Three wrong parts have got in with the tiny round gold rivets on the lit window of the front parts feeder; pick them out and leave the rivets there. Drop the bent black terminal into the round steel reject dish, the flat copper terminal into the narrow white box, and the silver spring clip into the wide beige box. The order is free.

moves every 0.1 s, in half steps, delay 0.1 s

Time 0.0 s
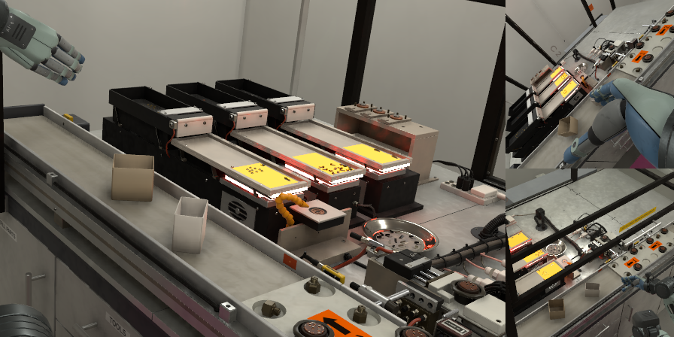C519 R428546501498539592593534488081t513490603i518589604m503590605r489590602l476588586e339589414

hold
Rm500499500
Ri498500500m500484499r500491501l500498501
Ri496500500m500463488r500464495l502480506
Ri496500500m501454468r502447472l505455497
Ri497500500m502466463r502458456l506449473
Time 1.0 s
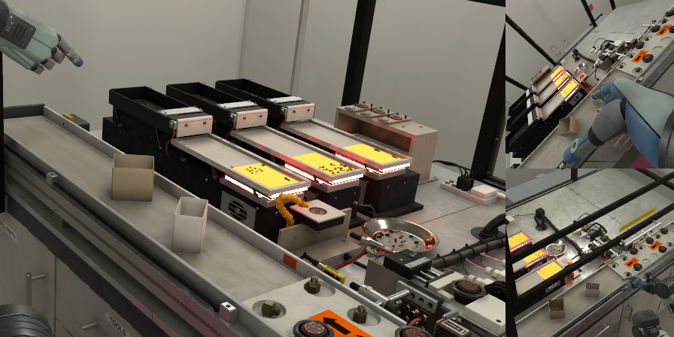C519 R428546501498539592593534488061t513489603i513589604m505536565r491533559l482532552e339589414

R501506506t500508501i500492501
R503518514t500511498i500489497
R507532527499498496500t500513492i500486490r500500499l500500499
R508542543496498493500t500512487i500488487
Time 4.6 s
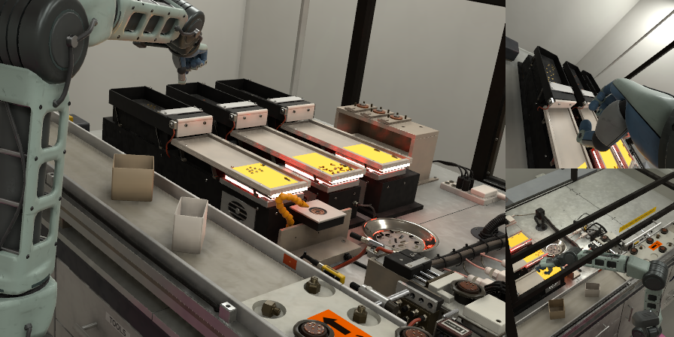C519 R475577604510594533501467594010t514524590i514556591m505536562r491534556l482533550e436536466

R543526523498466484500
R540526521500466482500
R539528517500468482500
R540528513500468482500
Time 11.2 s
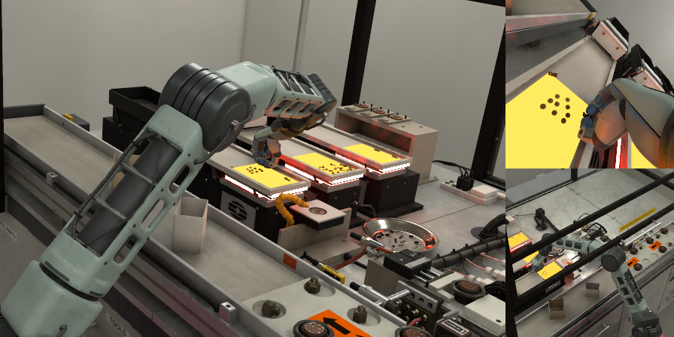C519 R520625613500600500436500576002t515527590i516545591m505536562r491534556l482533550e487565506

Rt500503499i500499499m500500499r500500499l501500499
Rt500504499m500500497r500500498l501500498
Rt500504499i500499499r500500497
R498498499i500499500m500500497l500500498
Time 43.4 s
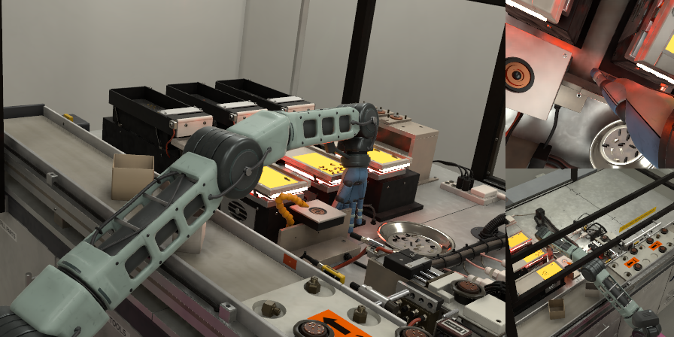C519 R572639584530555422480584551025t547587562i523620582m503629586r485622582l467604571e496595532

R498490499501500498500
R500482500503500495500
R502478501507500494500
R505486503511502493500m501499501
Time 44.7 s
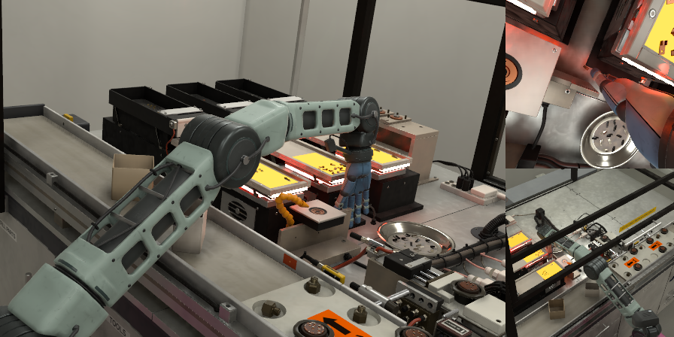C519 R575636586534562429487578562025t547587562i523620582m504629586r485622582l467604571e495589528

R486492491491492506500
R483490490487490507500
R483492488486490510500
R482496486487492513500
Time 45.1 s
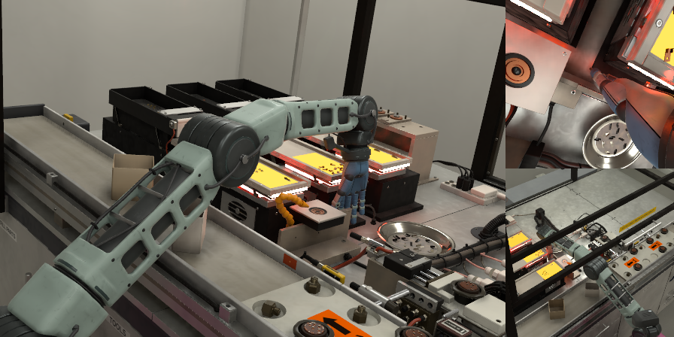C519 R573635585535558427480581555025t547587562i523620582m504629586r485622582l467604571e494589529

R484498485488496517500
R486502485492502518500
R486508483496508517500
R484508485497510515500
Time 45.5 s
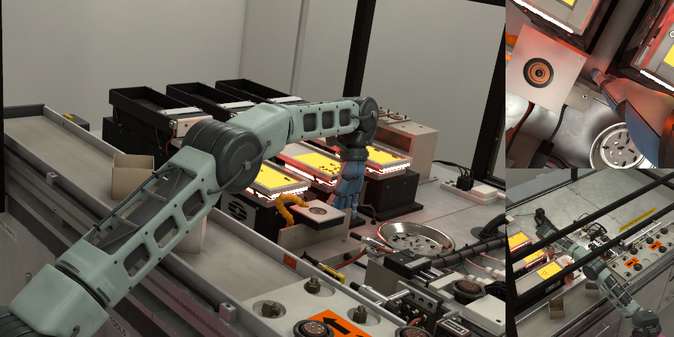C519 R569636582529557423469581549025t547587562i523620582m504629586r485622582l467604571e497592529

R486508491499510513500
R485508496500510510500
R485508497502510508500
R487506499501508504500
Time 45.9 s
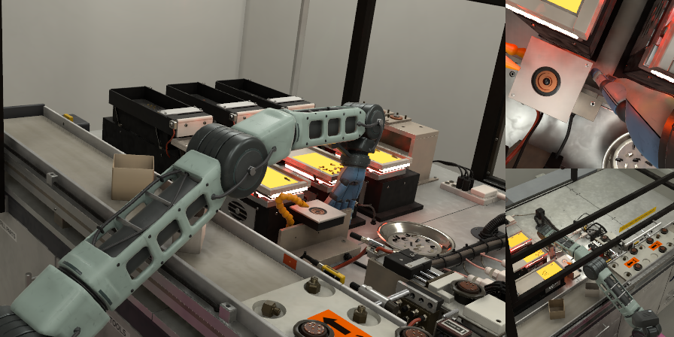C519 R566638580518559421465579551025t547587562i523620582m504629586r485622582l467604571e498593528

R490502500502506501500
R492500500
R494498499
R496498501
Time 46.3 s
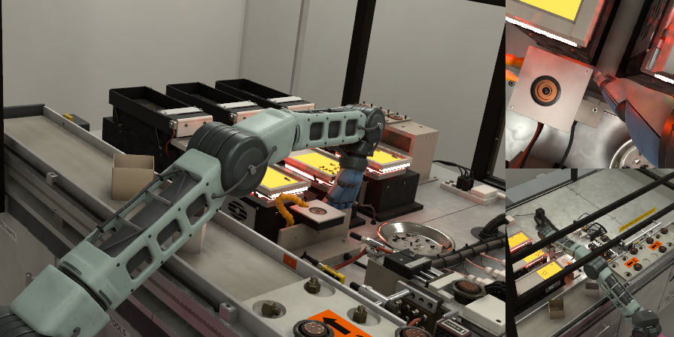C519 R564639580514560421466578553025t547587562i523620582m504629586r485622582l467604571e498592528

hold
hold
hold
R501500498502498500500
R503502497506494499500
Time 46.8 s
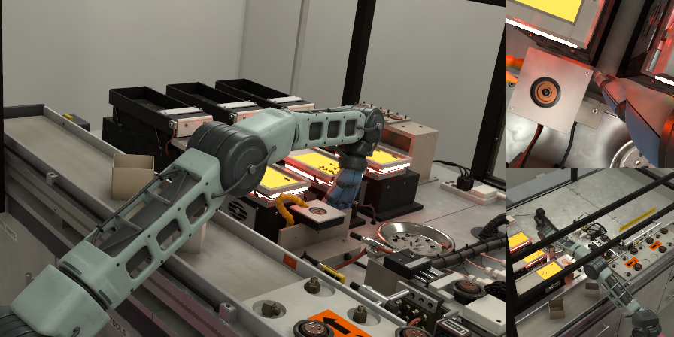C519 R564639580515560422466577553025t547587562i523620582m504629586r485622582l467604571e498592528

R505502497507490496500
R508502498509490494500
R508502498509490494500
R508498498507490494500
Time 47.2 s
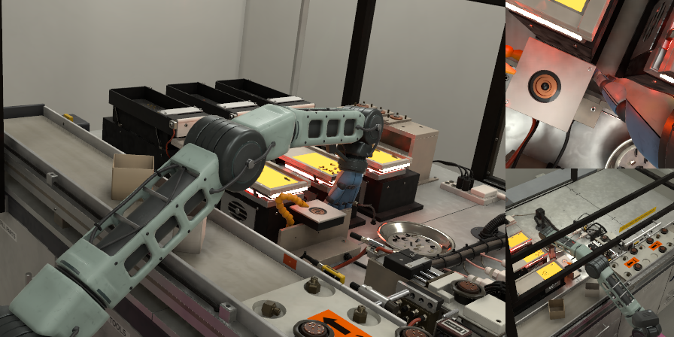C519 R566641580522564426465576555024t547587562i523620582m505628586r485622582l467604571e496587525

R508498500505490495500
R508498500503492495500m497501499
R509496502503494495500
R507496504501496494500m496500499
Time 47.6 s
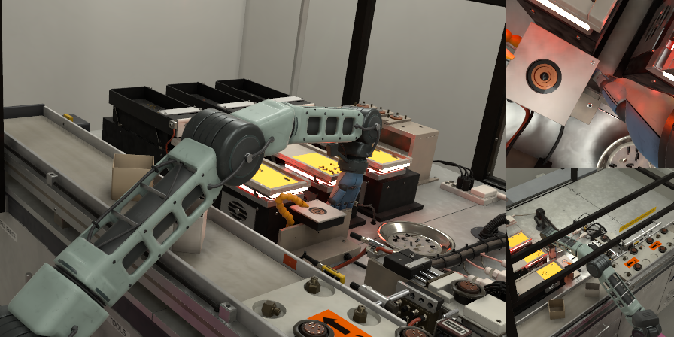C519 R568641580529565430463575554025t547587562i523620582m508629586r485622582l467604571e496586524

R507494504501498494500m495501499
R505496505501498494500m497500500
R505496505499498494500m499500500
R503496505497498497500m500499501
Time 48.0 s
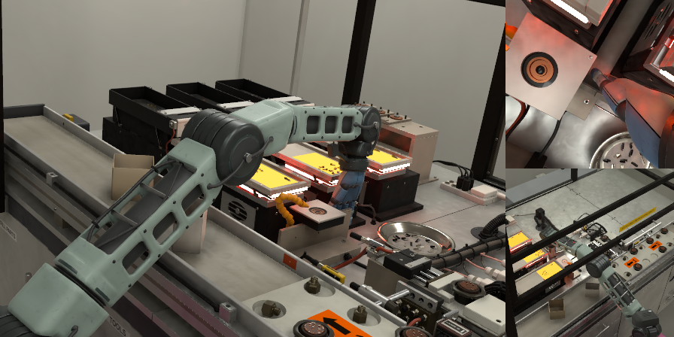C519 R570640582534564431465577554025t547587562i523620582m503629585r485622582l467604571e495586525

R503496505497498497500
R503496505499498496500
R503496505499500496500
R505496505497500497500
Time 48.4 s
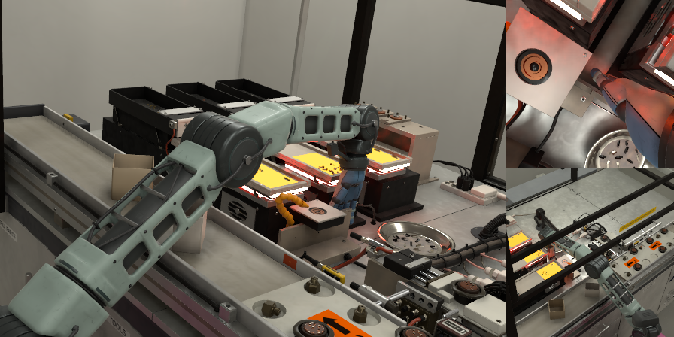C519 R571640583536562430466578552025t547587562i523620582m504629586r485622582l467604571e496588527

R505496505497498497500
R505494503497498495500
R505494503497500495500
R503496503497500497500
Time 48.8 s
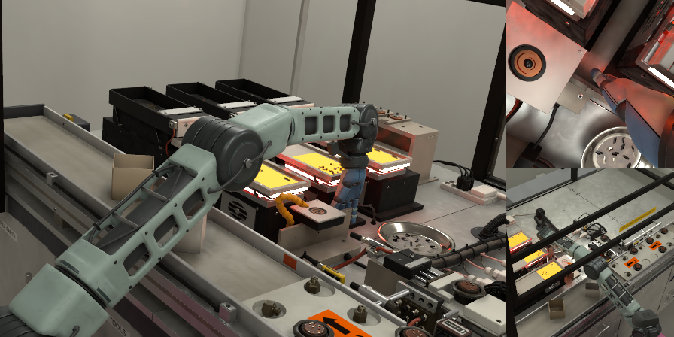C519 R572639584538559429468581550025t547587562i523620582m504629586r485622582l467604571e496591529

R505496503497500497500
R505496503497500497500
R505496503497500497500
R503494503495500497500
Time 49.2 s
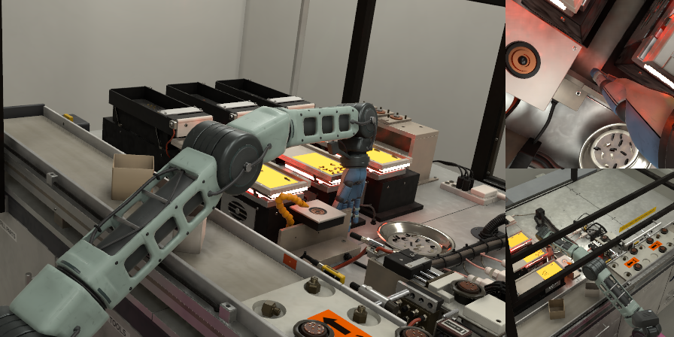C519 R574639585540557428470582548025t547587562i523620582m504629586r485622582l467604571e496593530

R502496501495502497500
R500496502497502497500
R500496500
hold
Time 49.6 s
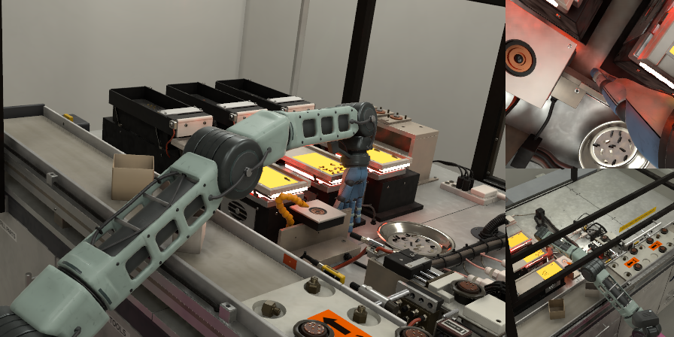C519 R575638585540554426472584546025t547587562i523620582m504629586r485622582l467604571e496596532

hold
hold
R497494497502500500500
R494490493
R492486492506500499500
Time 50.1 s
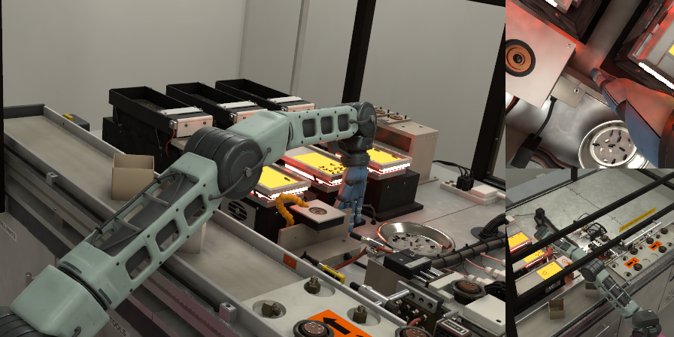C519 R574638585540554426473584547025t547587562i523620582m504629586r485622582l467604571e496594531

R490490492507500496500
R492492494
hold
hold
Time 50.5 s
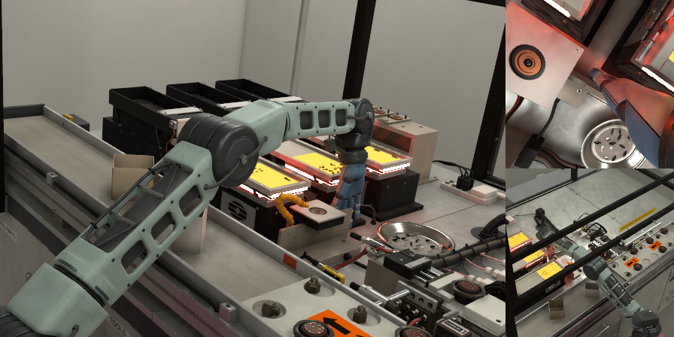C519 R573637584541556428474583549025t547587562i523620582m504629586r485622582l467604571e494589529

hold
R500502500505490503500
R500510500509482504500
R500512500512486505500
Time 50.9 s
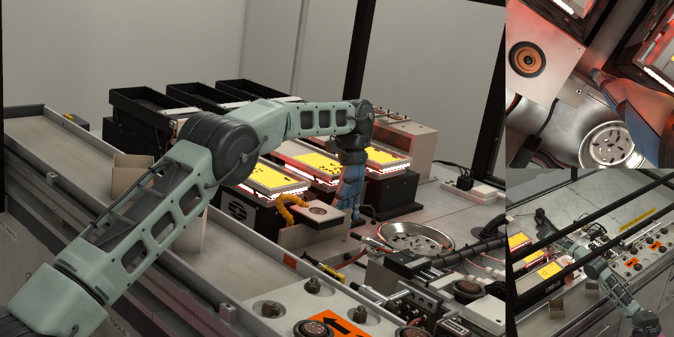C519 R573638584545559433469581550025t547587562i523620582m504629586r485622582l467604571e493586527

R499514502512492505500
R502508501507494504500
R503502503503494503500
R505500505501498504500
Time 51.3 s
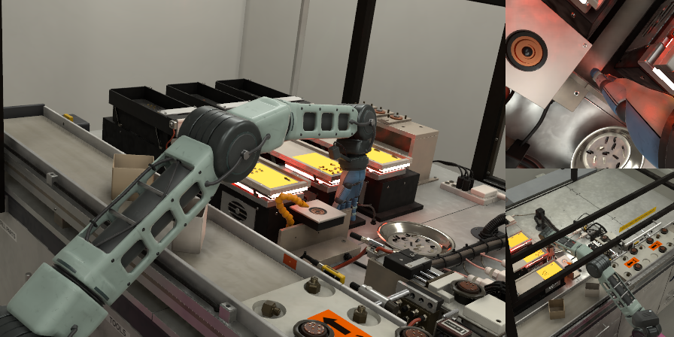C519 R574641585546564438464577552025t547587562i523620582m504629586r485622582l467604571e495585525

R508498506499504504500
R508498506499504504500
R507498504499500502500
R507496504
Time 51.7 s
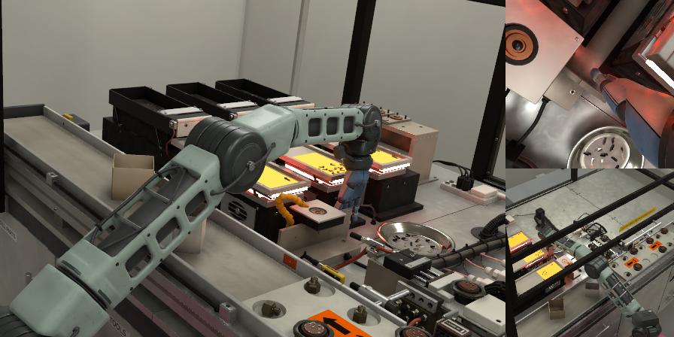C519 R576641587543565438462576553025t547587562i523620582m504629586r485622582l467604571e498591527

R508498506
R508496506500498498500
R505496505499496496500
R503498505499498494500
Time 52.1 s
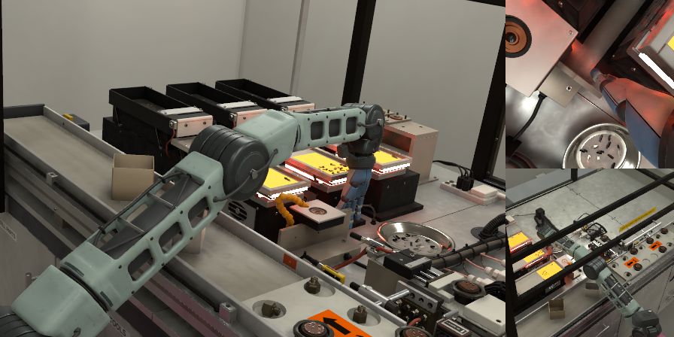C519 R578641588545564438462577552025t547587562i523620582m504629586r485622582l467604571e499594529

R503496503501502494500
R500496502503508495500
R498496499503512495500
R495500497503518495500
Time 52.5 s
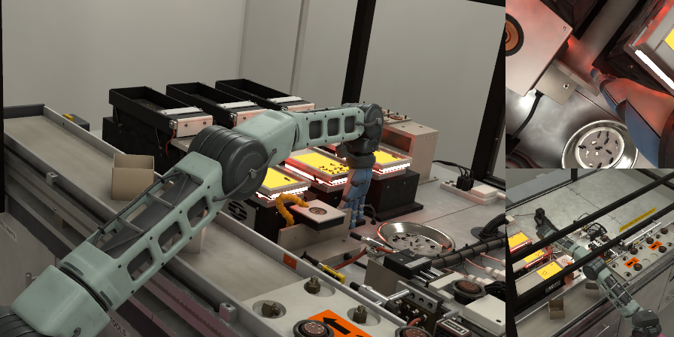C519 R578640589544563436468578554025t547587562i523620582m504629586r485622582l467604571e498594529

R494498493503524497500
R492500492504526501500
R492500492502526501500
R490500492502526501500
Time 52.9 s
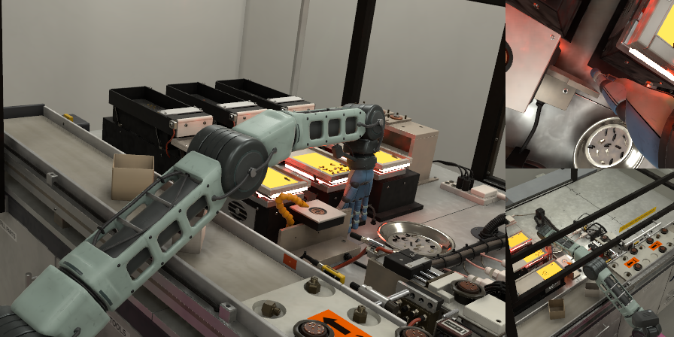C519 R577641587532564430479576561025t547587562i523620582m504629586r485622582l467604571e499594529

R488500495505526503500
R490498494505526503500
R490500494505528505500
R490500492505528505500
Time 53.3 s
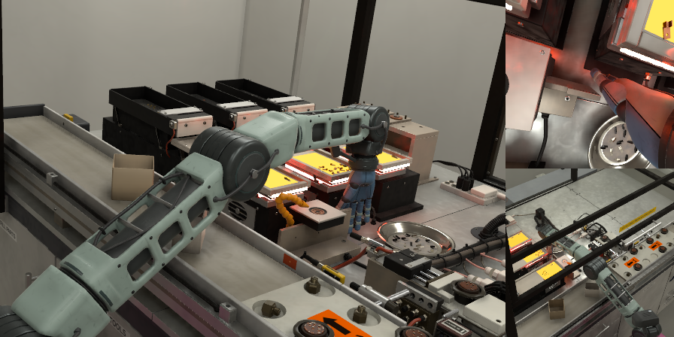C519 R574642586516567428490574567025t547587562i523620582m504629586r485622582l467604571e500595528

R490498492503526505500
R490498494503524505500
R491500496506526507500
R489498497506526507500
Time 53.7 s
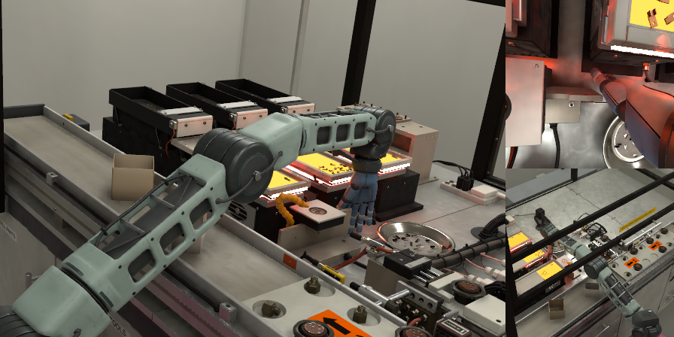C519 R572642585499570429501571570025t547587562i523620582m504629586r485622582l467604571e501595527

R489500497506524507500
R491500496504520507500
R495498497503514505500
R498498499502508501500
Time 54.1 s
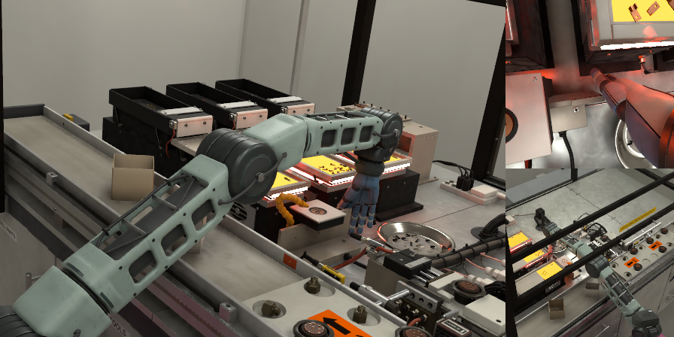C519 R570642585485572432508569572025t547587562i523620582m504629586r485622582l467604571e503594525

hold
hold
R500494498500496500500
R500488498498488499500
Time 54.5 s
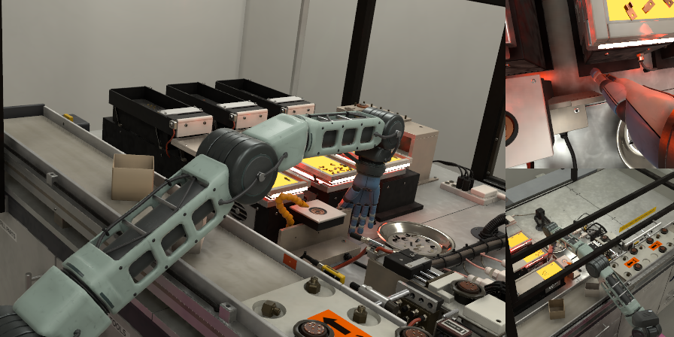C519 R570642584485572433508569572025t547587562i523620582m504629586r485622582l467604571e502594525

R501488496498480500500
R501490494499472502500
R502494491499470504500
R502496493499472504500
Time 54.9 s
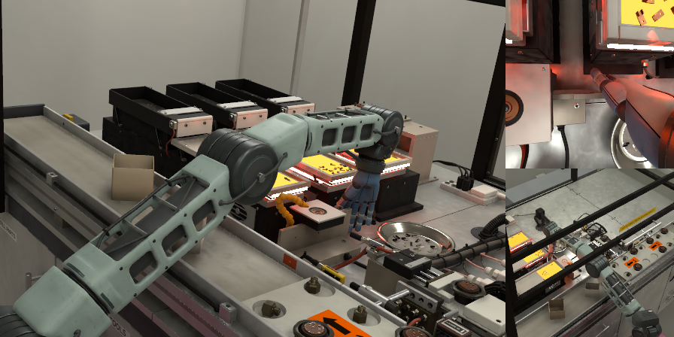C519 R571640583497571430493570571025t547587562i523620582m504629586r485622582l467604571e502594525

R501502496499484502500
R497502497
hold
R498498499
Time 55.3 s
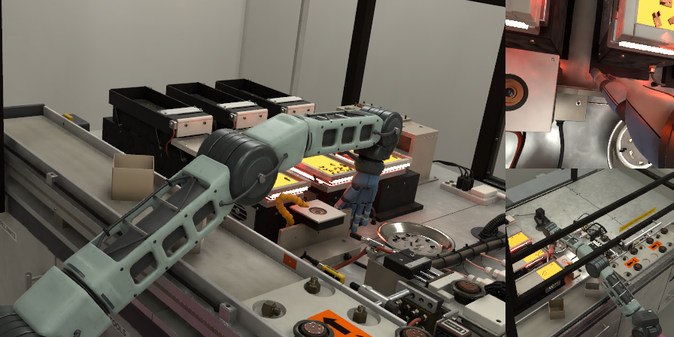C519 R571641583501571429488570570025t547587562i523620582m504629586r485622582l467604571e503594525

hold
hold
hold
R498500499
hold
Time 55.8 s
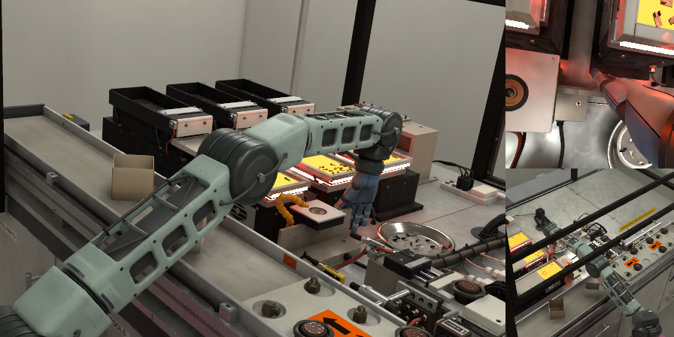C519 R571642583501571429488570570025t547587562i523620582m504629586r485622582l467604571e502594525

R498500499
hold
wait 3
R498498500500502500500
R496498501500506500500
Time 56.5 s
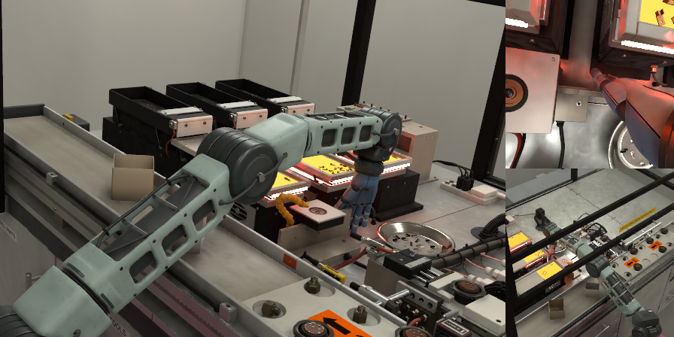C519 R571642583501571429488570570025t547587562i523620582m504629586r485622582l467604571e502594525

R496498499500512498500
R496498499500518498500
R494498501500520498500
R494498501501518498500
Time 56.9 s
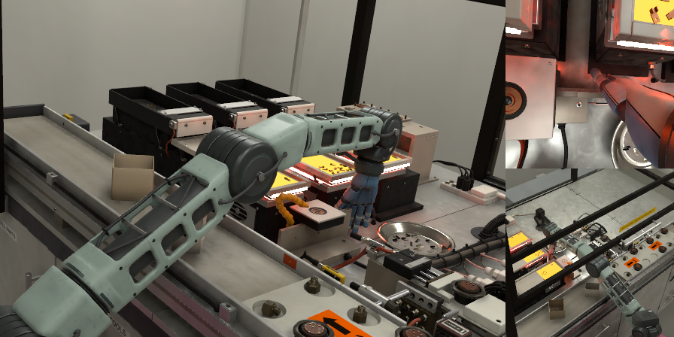C519 R570642583494571429496570571025t547587562i523620582m504629586r485622582l467604571e502594525

R494498501501518498500m499501499
R496498499500520498500
R494498501500520498500
R494498501499520496500m500500501
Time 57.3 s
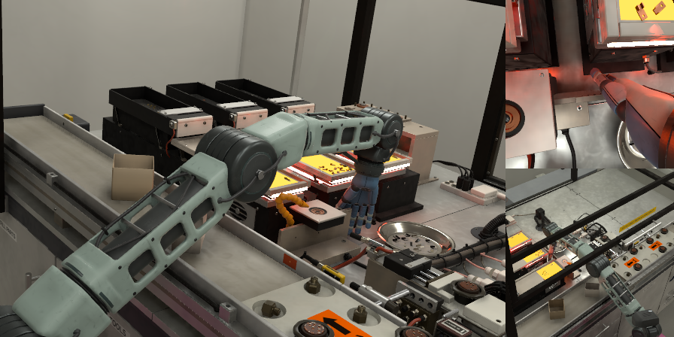C519 R569642583485571431507570571025t547587562i523620582m503630585r485622582l467604571e502593524

R492498502499520496500
R492498502500520498500
R494496499501516498500
R496498499500510498500m500500499
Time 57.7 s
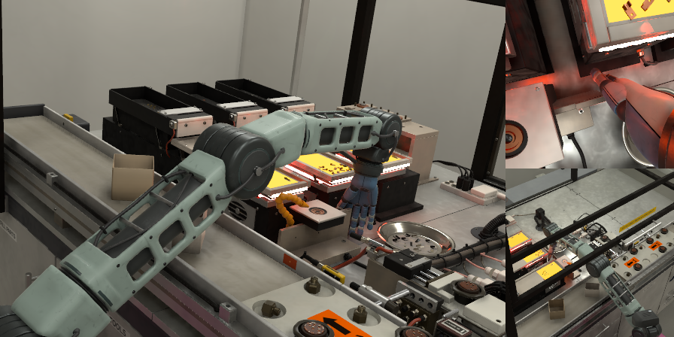C519 R567642584476571434519570569025t547587562i523620582m503629586r485622582l467604571e501591524

R496496499500506498500
R498500500500502500500m501500500
hold
Rm500500501
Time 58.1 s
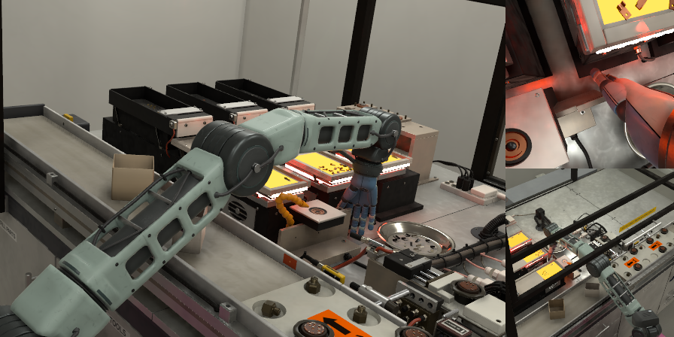C519 R567642584474571435522570568025t547587562i523620582m504629585r485622582l467604571e500591524

R500496498
R500492498500496500500
R502490500498490499500m500501498
R504490499496482499500
